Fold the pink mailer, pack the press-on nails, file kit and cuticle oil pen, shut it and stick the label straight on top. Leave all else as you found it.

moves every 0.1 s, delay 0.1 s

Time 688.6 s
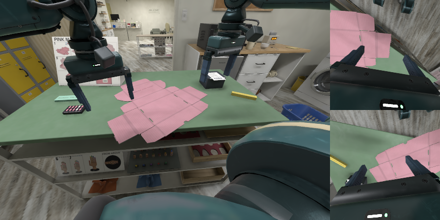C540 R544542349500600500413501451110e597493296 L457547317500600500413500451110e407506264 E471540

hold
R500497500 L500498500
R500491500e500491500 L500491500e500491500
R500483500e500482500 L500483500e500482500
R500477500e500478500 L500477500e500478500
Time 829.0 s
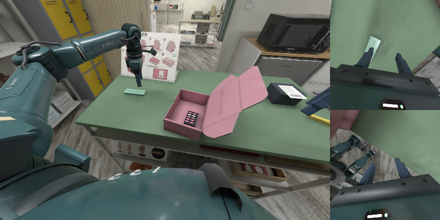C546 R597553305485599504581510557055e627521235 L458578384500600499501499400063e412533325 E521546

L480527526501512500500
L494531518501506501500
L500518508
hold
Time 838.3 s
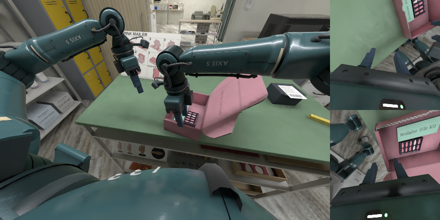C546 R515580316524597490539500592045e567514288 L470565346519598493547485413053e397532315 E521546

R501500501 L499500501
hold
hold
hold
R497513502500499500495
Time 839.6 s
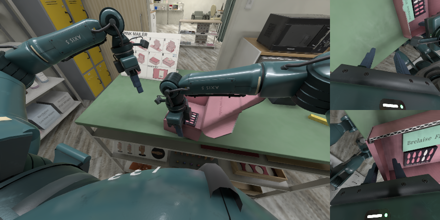C546 R517599317524597490538500593040e567523290 L470565346519598493547485413053e396532314 E521546

hold
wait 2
R500500500500500500460
hold
hold
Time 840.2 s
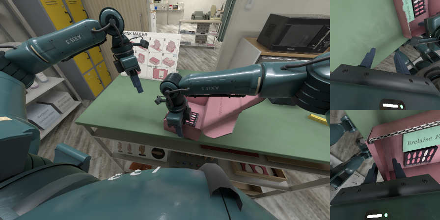C546 R517599316524597490538500593032e567523290 L470565346519598493547485413053e396532314 E521546

hold
hold
hold
hold
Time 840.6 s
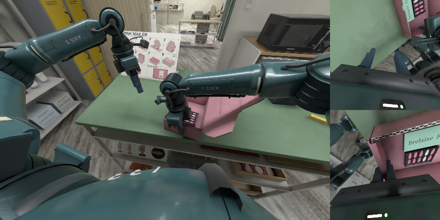C546 R516599316524597490538500593009e567523290 L470565346519598493547485413053e396532314 E521546

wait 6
R499500500
hold
hold
R500500500
R500499500 L500500500500501500487
R502494499500498500500 L501500499501507499500
R506487498500495500500 L502500497502514499500
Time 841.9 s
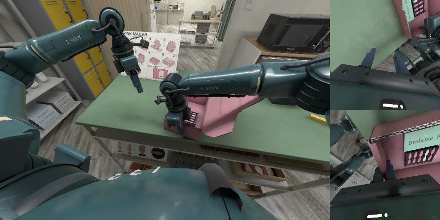C546 R517598316524597490536501593009e568523290 L470565346519598493543485411042e397532314 E521546

R516484495501488500500 L502500496503518499500
R525483491501481500500 L503500496504518499500
R530486491500478499500 L503500496504518499500
R531491493500478499500 L502500497503518499500
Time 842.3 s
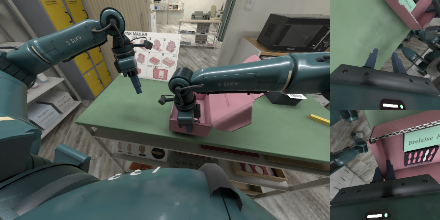C546 R526591313525597497512500599009e578517286 L471565344519598493517490402040e397533315 E521546

R530494496500478499500 L502501497503518499500
R529496497500478499500 L502500497503518499500
R529497499500477499500 L502500497503517499500
R529497501500477500500e527495482 L502500496503517499500
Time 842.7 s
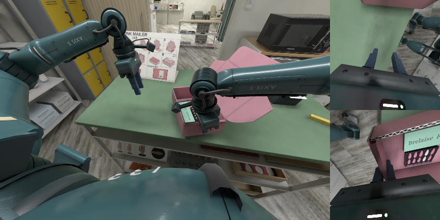C546 R539589312525597506476500597009e591515279 L472565343518598492490494401040e398533315 E521546

R528497503500478500500 L503500496504518500500
R527498504501478500500 L502500497504518500500
R526499506501478500500 L502500497503518499500
R525499508501478500500 L502500497503518499500e500499500
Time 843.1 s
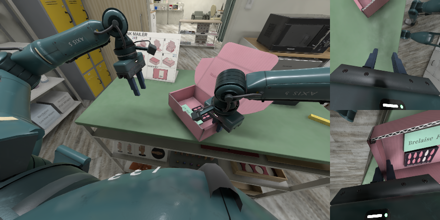C546 R551589314521597514445500583009e603515271 L473565342517598493463500407040e398534316 E521546

R523500509501478500500 L502500497503517499500
R522500510501478499500 L502500496503517499500
R520500512500477500500 L502500496503518499500
R518500512500478500500 L502500497503518499500
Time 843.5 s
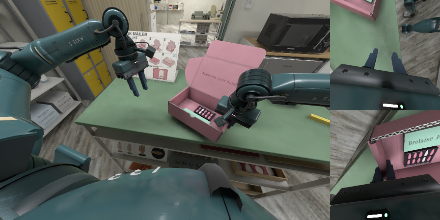C546 R561588318515597521419500559009e611517264 L474565340517598493439505421040e399533316 E521546

R513499509501485500500 L503500497503517499500
R506499505501492500500 L502500497503516499500
R502499502 L501500498502510500500
R500499501500499501500
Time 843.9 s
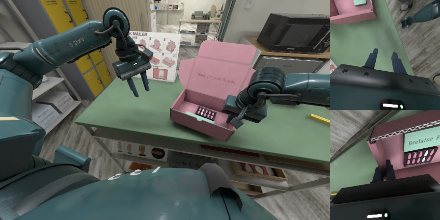C546 R565588321512597523411500546009e614518261 L475565339516598494423509436040e399534317 E521546

L500500500
L500500500500500500500
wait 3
B501497501
B501492503
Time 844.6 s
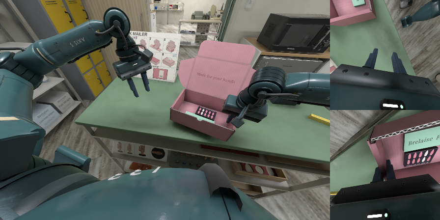C546 R565588321512597523411500546009e614518261 L475565339516599494423508437040e400534317 E521546

B502487505
B503483507
L500500500 B504480508
B504476509
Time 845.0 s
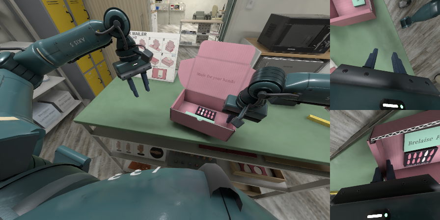C546 R565588321512597523411500546009e615518261 L475565339516598494423508437040e400534316 E521546

B504473510
B505470512
B506468513
R500500500 B506466514
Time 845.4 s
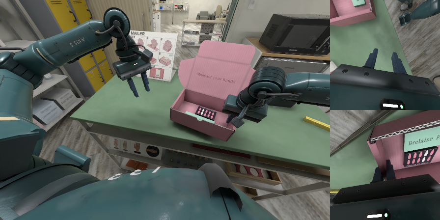C546 R565588321512597523411500546009e615518261 L475565339516599494423509437040e401534316 E521546

B506465514
B506464514
B506463514
B507462515
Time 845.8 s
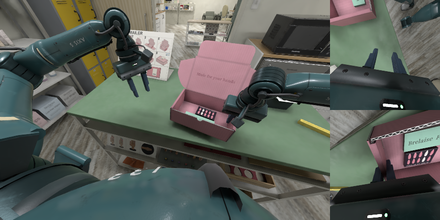C546 R565588321512597523411500546009e616518261 L475565339516598494423508437040e401534316 E521546

B507463515
B506464514
B506466513
B506468513
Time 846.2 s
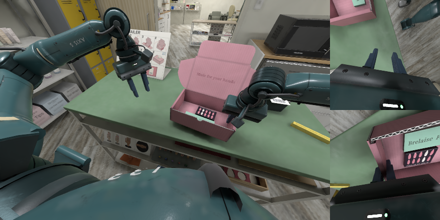C546 R565588321512597523411500546009e615519261 L475565339516599494423508437040e401534316 E521546

B505470512
B504472511
B504475510
B504479508
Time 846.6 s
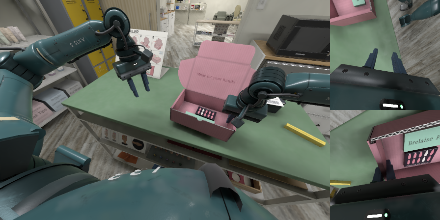C546 R565588321512597523411500546009e614519261 L475565339516599494423508437040e399534317 E521546

B503483507
B502487505
B501491504
B501495502
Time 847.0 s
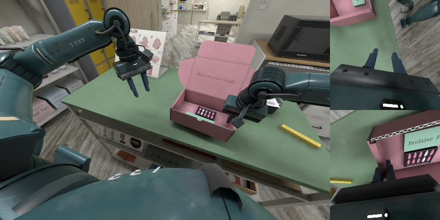C546 R565588321512597523411500546009e614518261 L475565339516599494423508437040e399534317 E521546

hold
hold
hold
hold
